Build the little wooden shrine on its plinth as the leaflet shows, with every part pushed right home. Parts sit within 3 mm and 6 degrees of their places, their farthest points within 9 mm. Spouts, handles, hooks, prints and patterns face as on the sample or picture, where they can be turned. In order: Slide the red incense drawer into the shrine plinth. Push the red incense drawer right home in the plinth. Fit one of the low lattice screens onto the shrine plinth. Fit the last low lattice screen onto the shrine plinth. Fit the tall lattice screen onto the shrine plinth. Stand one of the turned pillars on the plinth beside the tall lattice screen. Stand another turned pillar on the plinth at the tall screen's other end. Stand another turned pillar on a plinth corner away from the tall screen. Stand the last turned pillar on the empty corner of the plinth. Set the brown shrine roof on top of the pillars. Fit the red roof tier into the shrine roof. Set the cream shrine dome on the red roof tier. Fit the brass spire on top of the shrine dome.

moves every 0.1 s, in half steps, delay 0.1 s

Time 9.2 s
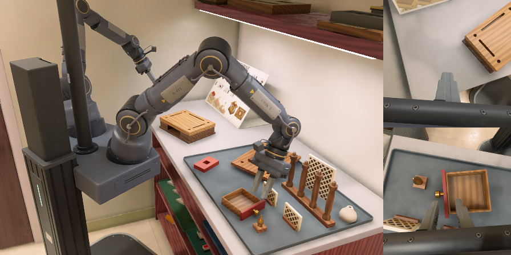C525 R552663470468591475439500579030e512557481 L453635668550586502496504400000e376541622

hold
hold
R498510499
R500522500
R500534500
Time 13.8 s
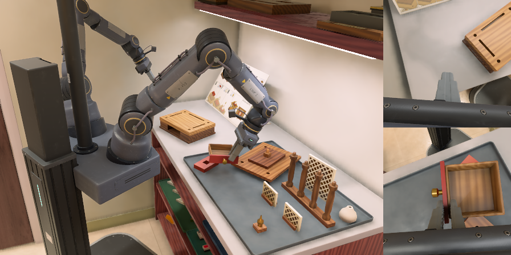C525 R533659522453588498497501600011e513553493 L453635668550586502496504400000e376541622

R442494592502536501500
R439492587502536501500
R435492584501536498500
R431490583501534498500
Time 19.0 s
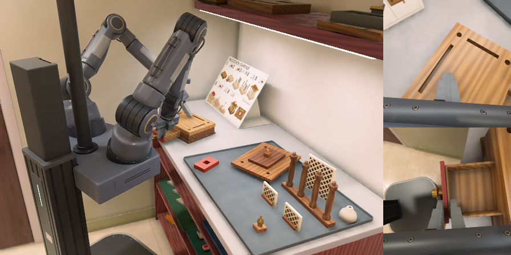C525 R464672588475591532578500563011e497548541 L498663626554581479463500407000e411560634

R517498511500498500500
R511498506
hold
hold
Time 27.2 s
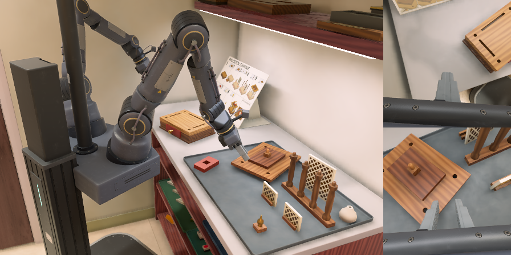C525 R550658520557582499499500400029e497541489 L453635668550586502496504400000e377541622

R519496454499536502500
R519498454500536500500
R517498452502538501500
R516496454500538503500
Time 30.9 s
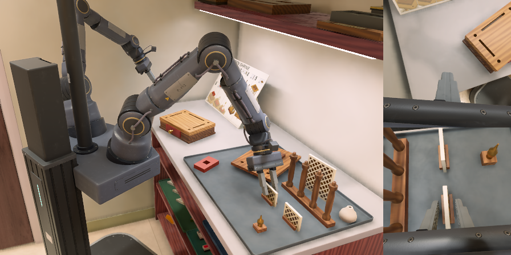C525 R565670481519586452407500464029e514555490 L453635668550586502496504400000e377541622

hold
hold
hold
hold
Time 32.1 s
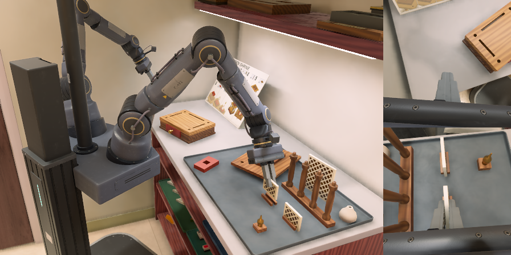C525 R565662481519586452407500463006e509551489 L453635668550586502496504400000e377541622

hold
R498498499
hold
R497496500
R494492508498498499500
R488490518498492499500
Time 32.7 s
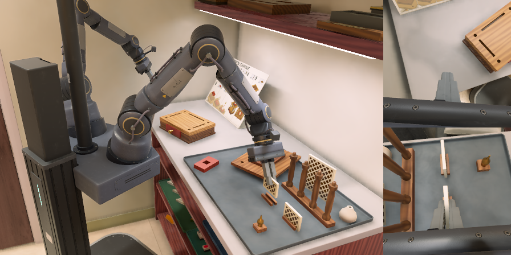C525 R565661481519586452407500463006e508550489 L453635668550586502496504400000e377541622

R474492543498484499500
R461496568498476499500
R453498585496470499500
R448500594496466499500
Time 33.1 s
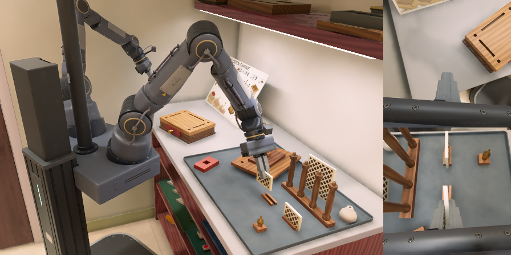C525 R560660491526585453412501453006e506547491 L453635668550586502496504400000e377541622

R449500600498464499500
R450498601500464500500
R451494604500464500500
R451492604500464500500e508504529
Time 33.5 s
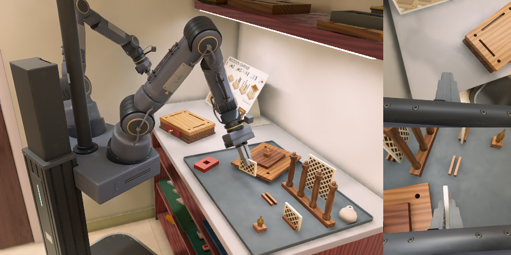C525 R550660509537583459425500434006e505545498 L453635668550586502496504400000e377541622

R453490601500464500500
R452488602500462500500
R451488604500462500500
R452486602500464500500
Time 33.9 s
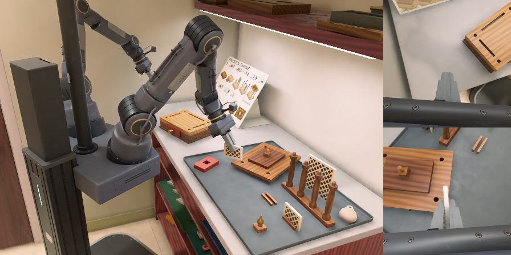C525 R539657535548583472450500414006e506546505 L453635668550586502496504400000e377541622

R452486602502464501500
R452486602502464501500
R451486604502462501500e507516549
R451486604500464500500
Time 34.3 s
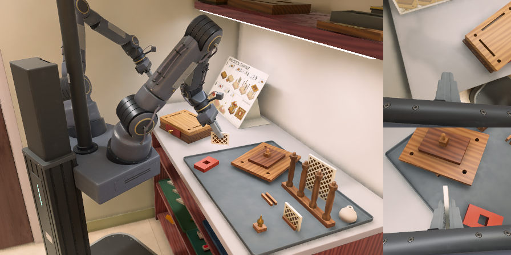C525 R528655558554583486475500403006e507547516 L453635668550586502496504400000e377541621

R450486601500464500500
R447486601500464503500
R446488600500464503500
R445490602502464501500
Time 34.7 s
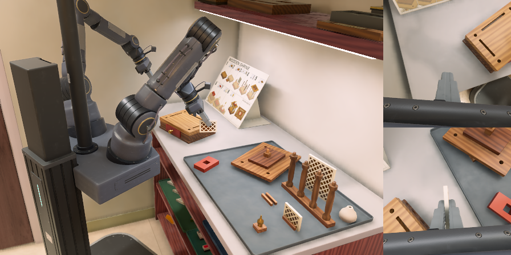C525 R517652581555584501503499400006e507550527 L453635668550586502496504400000e376541621

R442490602502464501500
R441492599500464503500e496524556
R440494598500464503500e495528557
R438498597502464501500e488530560
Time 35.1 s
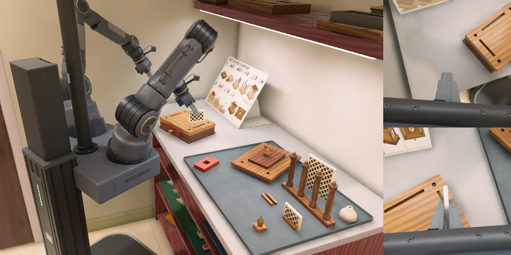C525 R504650604551585515529499404006e506554540 L453635669550586502496504400000e376541621

R433502597502466501500
R432506592500468500500
R435510584500470500500
R441516574502472501500
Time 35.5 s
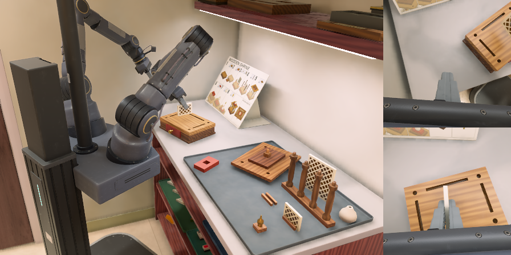C525 R490651625545585527553499415006e502560553 L453635669550586502496504400000e376541621

R460518550502480501500
R476516527502490501500
R491508508500496500500
hold
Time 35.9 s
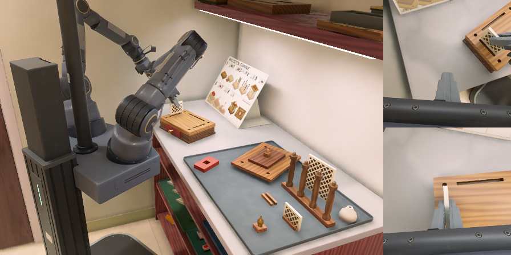C525 R481654637540585533565500424006e498566562 L452635669550586502496504400000e376541621

hold
hold
R500498497
R501498496
hold
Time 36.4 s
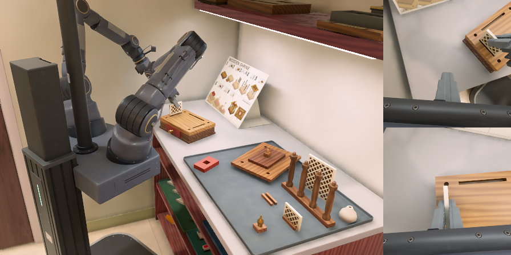C525 R481655637540585534565499424006e497566563 L452635669550586502496504400000e376541621

R501498496
hold
hold
R500504497
R498508499
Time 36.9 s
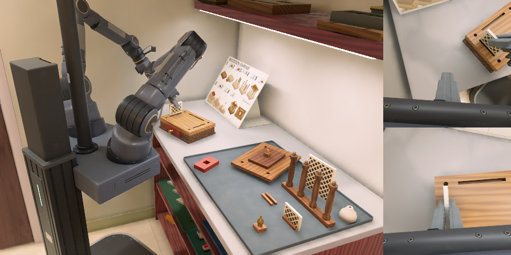C525 R481655637540585533565499424006e498566562 L453635669550586502496504400000e376541621

R498512499
R501512498
R501514496
R501518496
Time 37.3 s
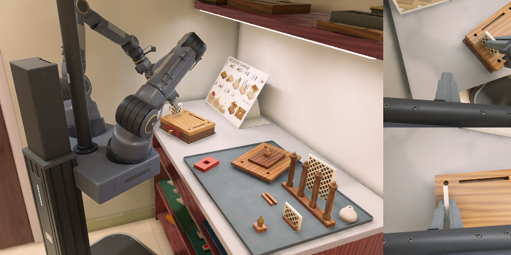C525 R481658637540585534565499424006e497567563 L452635669550586502496504400000e376541621

R502522497499500502500
R504522495
R502524494
R502530494497502500500
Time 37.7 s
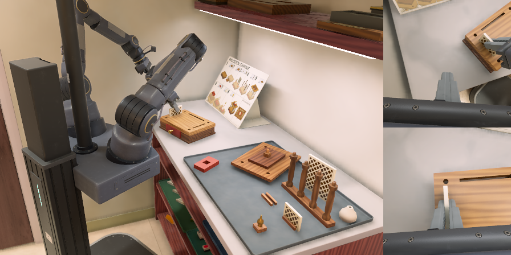C525 R481660637539585534565500424006e498569564 L452635668550586502496504400000e376541622

R502532494
hold
hold
R502516494497500500500
R501502496500498500515
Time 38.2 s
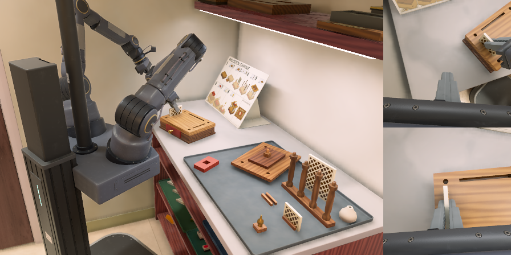C525 R481660637540585534565500424006e498569565 L452635668550586502496504400000e377541622

R501500496
R501498496
R500498497
R498494499e504504501
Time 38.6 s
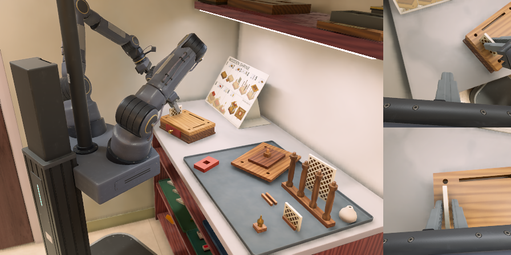C525 R481660637540585534565500424022e498568564 L453635669550586502496504400000e376541621

R498482499
R501470496
R502462494
R505460491
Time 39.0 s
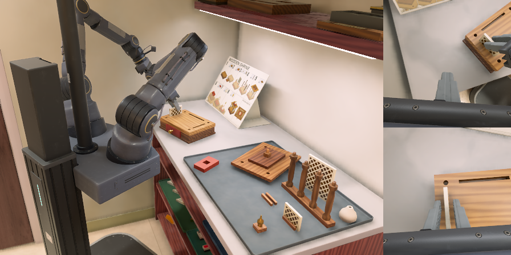C525 R481657637540585534565500424021e498567563 L453635669550586502496504400000e376541621

R517464472500504500500
R531470448500506500508
R545474424500508500500
R554476410500512500500
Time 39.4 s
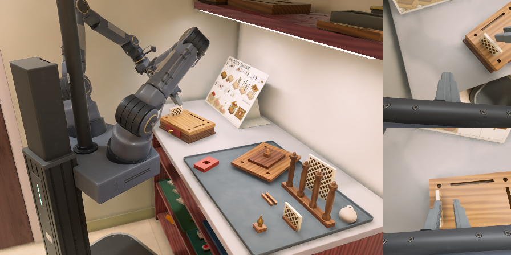C525 R484649631540585533564500423021e500561556 L452635669550586502496504400000e376541621

R556482404500516500500e524466422
R559488401500518500500e520470421
R559494401500522500500e511472425
R559498401498524499500e506474428
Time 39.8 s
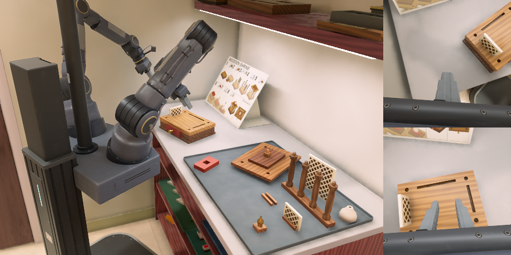C525 R497645611544585529555500416029e505553538 L453635668550586502496504400000e376541621

R559502401498526499500
R558504398501530498500
R558506398501532498500
R557510400498532499500
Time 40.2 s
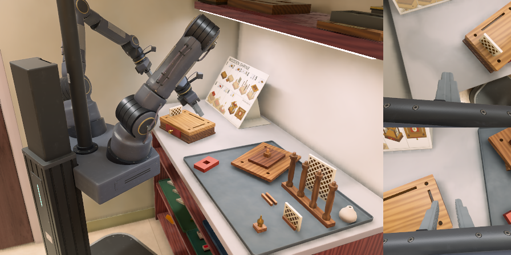C525 R510645589549585520537500407029e505547522 L453635668550586502496504400000e376541621

R555512398498534499500
R554512400500534500500
R554512397500536500500e493492451
R553514399500536497500e494496457
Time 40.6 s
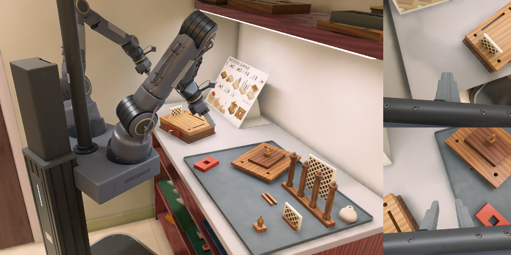C525 R522648567553584507513500401029e502543509 L453635668550586502496504400000e376541622

R554514397500536497500e492496463
R551514397500536500500
R549514396500538500500
R549516396498538499500
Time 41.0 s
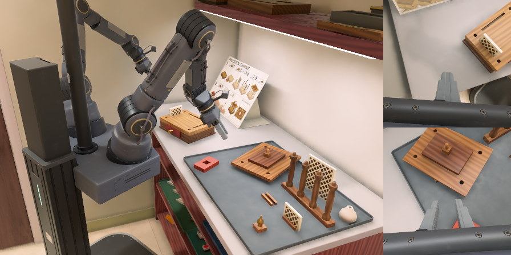C525 R534651545553584492486500401029e500541500 L453635668550586502496504400000e377541622

R550516399498538499500
R548514398498538499500
R547512397500538500500
R547512397500538500500
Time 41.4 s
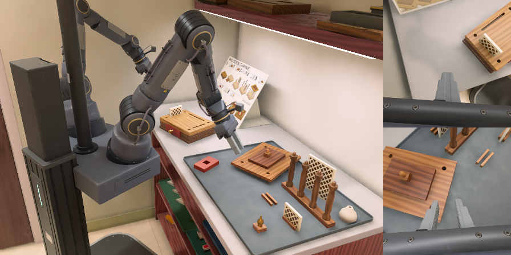C525 R545655523549584477458500409029e500542495 L453635668550586502496504400000e377541622

R545512398500536500500
R544512400500536500500
R545508398498534499500e515516478
R543504398498534499500
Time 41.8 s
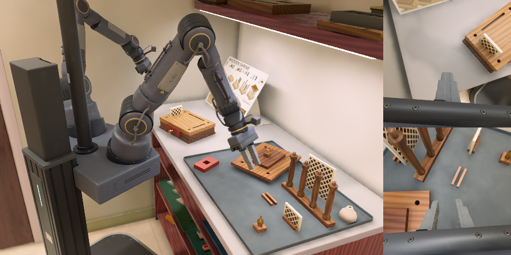C525 R556658500540584464434500425029e501543491 L453635668550586502496504400000e377541622

R541502400501532498500
R544498397503530500500
R542496396502528501500
R541494397500528500500
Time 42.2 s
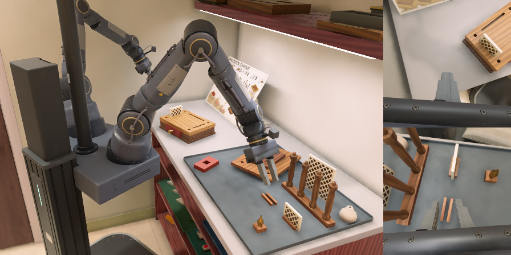C525 R566659478530584456417500444029e504547486 L453635668550586502496504400000e376541622

R538492405500524500500
R533492417502518501500
R524498437501514498500
R513504464501508498500
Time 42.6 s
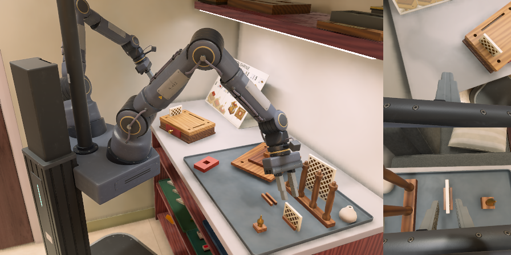C525 R575658457521585452409500460029e508552482 L453635668550586502496504400000e377541622

R504502485
hold
R497498500
hold
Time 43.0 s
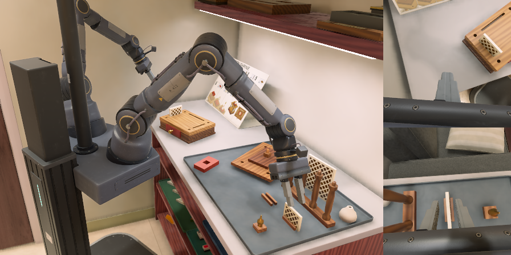C525 R577659452520585452407500463029e509554480 L453635668550586502496504400000e377541622

hold
hold
R497498500
R496498502
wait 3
R497510500
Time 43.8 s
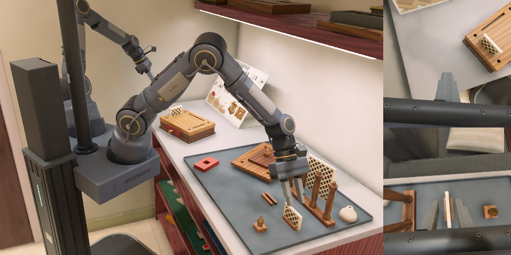C525 R576659453520585452407500463029e509554480 L453635668550586502496504400000e377541622

R497524500
R497536500
R497540500
R497536500
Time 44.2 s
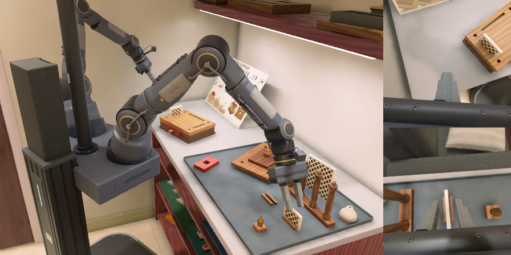C525 R576664453519585452407500463029e511556480 L453635668550586502496504400000e377541622

R498528499
R498512499
hold
R497498500
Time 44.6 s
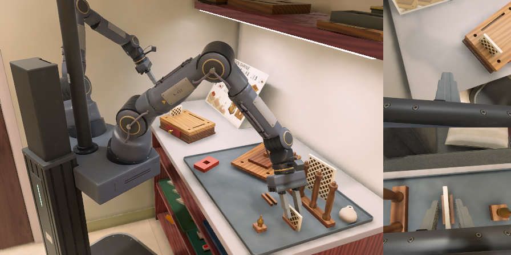C525 R576670453520585452407500463029e515559481 L453635668550586502496504400000e377541622

R497498500500500500471
hold
hold
hold
R498498499
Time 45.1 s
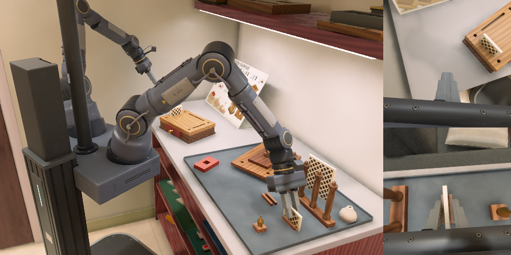C525 R576670453519585452407500463011e515559481 L453635668550586502496504400000e377541622

hold
R498496499
R498490499
R498480499
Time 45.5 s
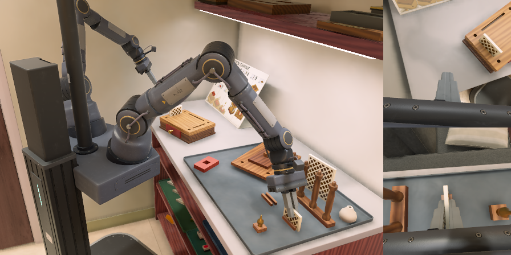C525 R576670453519585452407500463007e515559481 L453635668550586502496504400000e377541622

R497468500
R497462500
R499466502
R497474500
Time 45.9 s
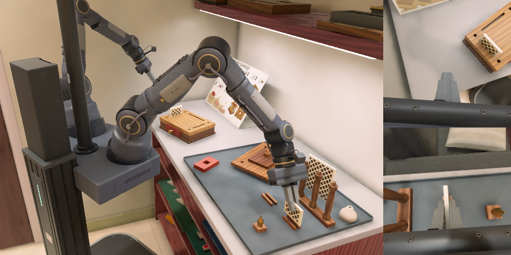C525 R576663453520585452407500463006e512556481 L453635668550586502496504400000e377541622

R498486499
hold
hold
hold
R494492508500498500500
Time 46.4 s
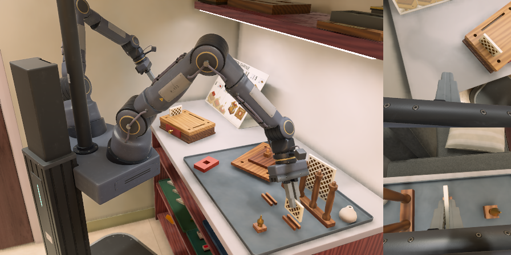C525 R576661453519585452407500463006e510555481 L453635668550586502496504400000e377541622

R488488518500492500500
R477492538498484499500e481480505
R465498559498476499500
R456502578498470499500
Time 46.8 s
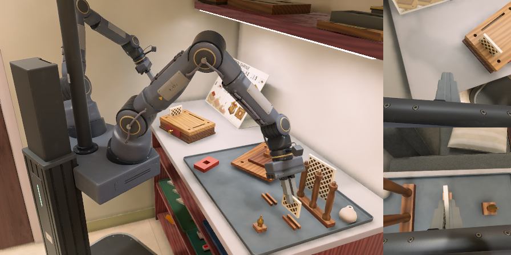C525 R574660457523585453410500457006e508552481 L453635668550586502496504400000e377541622

R452504589498466499500
R451506594498464499500
R454502593498464499500
R453500598500464500500
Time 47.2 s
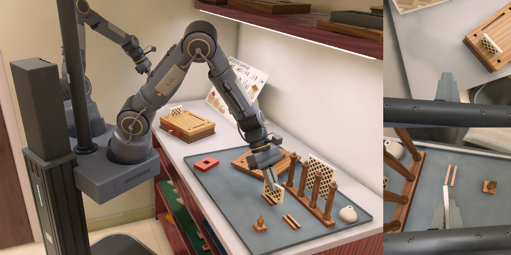C525 R564661476535584458423500436006e503546486 L453635668550586502496504400000e377541622

R453498598500464500500
R457496596498464499500
R456492600498464499500
R457492596500466500500
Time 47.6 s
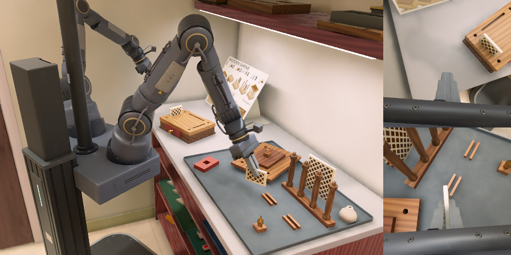C525 R554660498546583469444500417006e500543490 L453635668550586502496504400000e377541622

R455490598500464500500e501498511
R457490599500464500500
R460490598500466500500
R459488600500464500500
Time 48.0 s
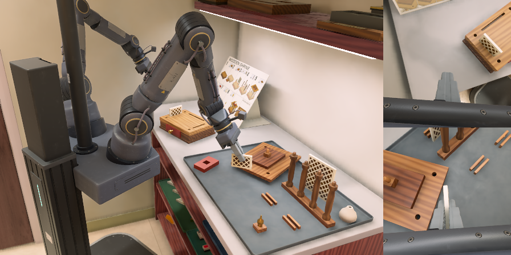C525 R545659519553583482468499405006e500542493 L453635668550586502496504400000e377541622

R457488599502464501500
R459488600502464501500
R457488602500464500500
R457486599500464500500
